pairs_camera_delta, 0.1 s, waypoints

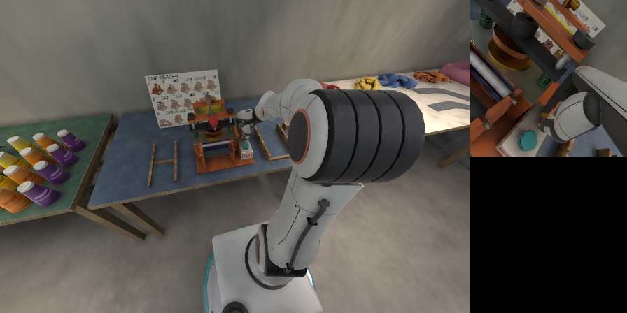R 41 -105 827, -2 62 78, -48 -69 54, 3, tips 22 49 176, 23 82 178, 9 64 89, -15 61 80, -31 60 72. Base. Head -15 50. Camera 658, 0 -64 -77

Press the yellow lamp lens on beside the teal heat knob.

position x=+0 y=+1 z=+0 rotation rx=-0.7 ry=-0.3 rz=-0.1 grip=-3 thumb thumb_x=+1 thumb_y=+18 thumb_z=-5 index index_x=+3 index_y=-16 index_z=-6 middle middle_x=+0 middle_y=-1 middle_z=+1 ring ring_x=+0 ring_y=+1 ring_z=+0 little little_x=+1 little_y=+0 little_z=+0 | base forward=-1 left=-1 turn_left=+0.0 | head pan=+0.1 tilt=-0.1
